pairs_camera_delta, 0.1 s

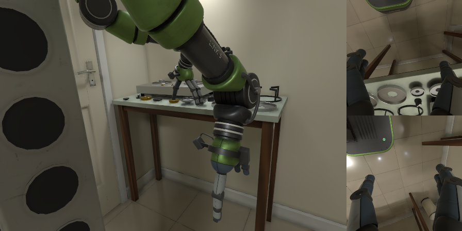R 137 176 459, 21 87 45, 59 -48 65, 126, tips 0 -75 146, 12 74 147, -12 74 147. L 54 -66 840, 7 96 27, -61 -18 77, 126, tips 0 85 140, 12 -84 141, -12 -84 141. Base. Camera 1056, -6 -96 -28

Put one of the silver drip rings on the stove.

R: position x=-1 y=+1 z=-1 rotation rx=-0.1 ry=+0.0 rz=+0.0 index index_x=+0 index_y=+0 index_z=+0 middle middle_x=+0 middle_y=+0 middle_z=+0 | L: position x=+11 y=+4 z=-10 rotation rx=+0.0 ry=+2.5 rz=+1.3 thumb thumb_x=+0 thumb_y=+0 thumb_z=+0 index index_x=+0 index_y=+0 index_z=+0 middle middle_x=+0 middle_y=+0 middle_z=+0 | base forward=+0 left=+0 turn_left=+0.0
